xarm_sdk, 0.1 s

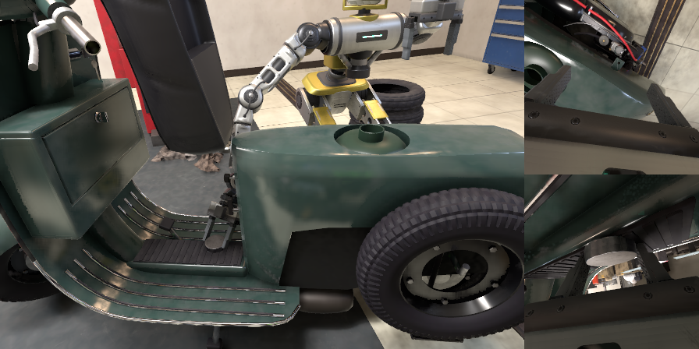R 398 -649 266, 52 -48 -71, 68 74 -1, 67. L 464 -42 811, 0 0 -100, 0 100 0, 110. Camera 1210 -631 982, -84 16 -51, 22 97 -6
right.set_servo_cartesian([398.1, -648.9, 266.1, -179.6, 45.1, 137.7])
right.set_gripper_position(517)
left.set_servo_cartesian([463.6, -41.8, 810.7, -180.0, 0.0, 179.9])
left.set_gripper_position(850)

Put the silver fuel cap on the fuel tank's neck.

right.set_servo_cartesian([395.7, -648.0, 270.2, -179.9, 44.8, 137.5])
right.set_gripper_position(440)
left.set_servo_cartesian([463.6, -41.6, 810.6, -180.0, 0.0, 179.9])
